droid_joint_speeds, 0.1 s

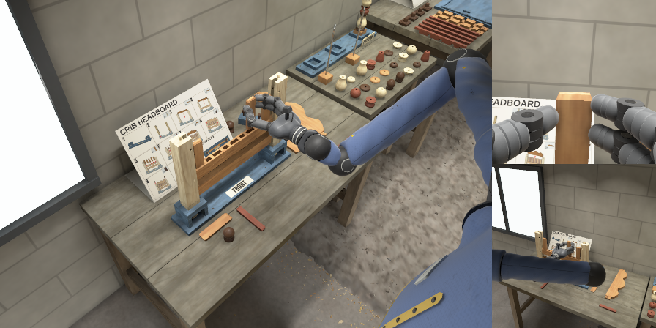R joints 72 65 -116 123 69 -48 136, 816 -402 1055, 99 -11 0, -11 -99 0, 29, tips 0 -26 176, 15 25 178, -15 25 177. Torso joints 729. Base. Camera 199 408 1889, 42 -53 -74, -78 -63 1

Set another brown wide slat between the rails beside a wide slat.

[-0.07, -0.03, 0.00, -0.05, 0.05, 0.04, -0.01, 0.91, 0.000, 0.000, 0.000, 0.000, 0.000, 0.000, 0.000, 0.000, 0.000, -0.001, 0.000, 0.000, 0.00]
